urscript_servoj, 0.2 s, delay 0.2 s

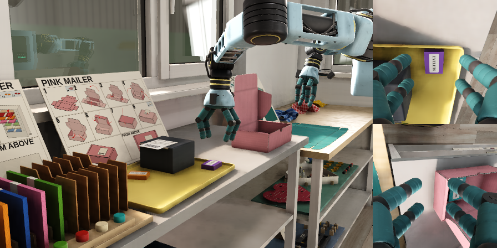R joints 43 89 -47 135 102 -69 -50, 345 -221 146, 4 41 -91, -4 91 41, 31, tips 19 -23 131, 19 24 132, -19 23 131, -19 -23 131. L joints 108 61 -121 112 89 -77 53, 435 285 94, -1 9 -100, -100 -6 0, 58, tips 18 38 131, 19 -37 131, -19 -37 131, -19 36 131. Torso joints 641. Base. Camera -120 1266 344, 55 -81 -19, -83 -56 0
servoj([0.7475, 1.5466, -0.8290, 2.3495, 1.7862, -1.1977, -0.8672]) # right
rq_move(185) # right
set_thumb([0.019, -0.023, 0.131]) # right
set_index([0.019, 0.024, 0.132]) # right
set_middle([-0.019, 0.023, 0.131]) # right
set_ring([-0.019, -0.023, 0.131]) # right
servoj([1.8845, 1.0643, -2.1114, 1.9592, 1.5564, -1.3433, 0.9236]) # left
rq_move(122) # left
set_thumb([0.018, 0.038, 0.131]) # left
set_index([0.019, -0.037, 0.131]) # left
set_middle([-0.019, -0.037, 0.131]) # left
set_ring([-0.019, 0.036, 0.131]) # left
set_torso([0.641])
set_base([0.000, 0.000, 0.0000])

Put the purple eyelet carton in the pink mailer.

set_thumb([0.019, -0.024, 0.131]) # right
set_index([0.019, 0.024, 0.131]) # right
set_ring([-0.019, -0.023, 0.130]) # right
servoj([1.7576, 1.0241, -2.1429, 1.9039, 1.4687, -1.2219, 0.9468]) # left
rq_move(124) # left
set_thumb([0.018, 0.037, 0.131]) # left
set_ring([-0.019, 0.037, 0.131]) # left
